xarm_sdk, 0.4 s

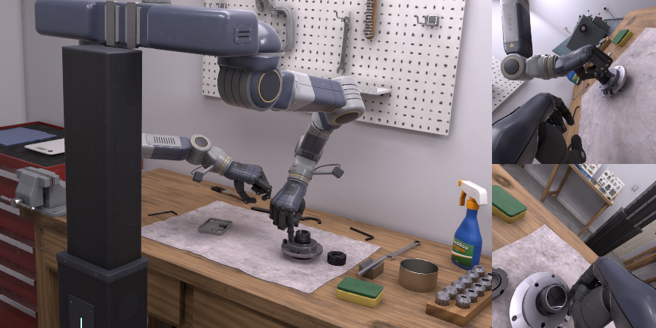R 430 -111 64, 0 0 -100, -99 -11 0, 0, tips 21 44 80, 17 48 125, 6 43 74, -10 40 66, -22 39 60. L 503 39 101, 40 -32 -86, -15 90 -40, 9, tips 18 -30 106, 18 -64 108, 6 -44 74, -10 -40 66, -21 -39 60. Base. Camera -932 -956 677, 78 57 -26, 60 -80 4
right.set_servo_cartesian([430.2, -111.3, 63.5, 179.9, 0.1, -83.7])
right.set_gripper_position(0)
right.move_thumb(21.5, 43.8, 80.3)
right.move_index(17.2, 47.9, 124.6)
right.move_middle(5.8, 43.3, 74.2)
right.move_ring(-9.9, 40.3, 65.8)
right.move_little(-22.3, 38.9, 59.7)
left.set_servo_cartesian([502.6, 38.9, 101.1, -155.0, 18.2, -162.5])
left.set_gripper_position(76)
left.move_thumb(18.1, -30.1, 106.1)
left.move_index(17.8, -63.7, 107.6)
left.move_middle(6.2, -43.8, 74.4)
left.move_ring(-9.9, -39.9, 65.9)
left.move_little(-21.0, -38.9, 59.7)
base.move(0.0, 0.0, 0.0)

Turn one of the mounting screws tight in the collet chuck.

right.set_servo_cartesian([427.3, -113.3, 54.6, 179.9, 0.2, -85.7])
right.move_thumb(21.5, 43.9, 79.9)
right.move_index(17.6, 47.7, 124.5)
right.move_middle(5.8, 43.3, 74.1)
right.move_ring(-9.8, 39.9, 66.3)
right.move_little(-22.2, 38.6, 60.2)
left.set_servo_cartesian([502.1, 39.1, 101.3, -155.0, 18.2, -162.5])
left.set_gripper_position(75)
left.move_thumb(18.2, -30.9, 106.1)
left.move_index(17.8, -63.5, 107.5)
left.move_middle(6.2, -43.1, 73.7)
left.move_ring(-10.0, -40.2, 65.1)
left.move_little(-20.7, -38.8, 59.8)
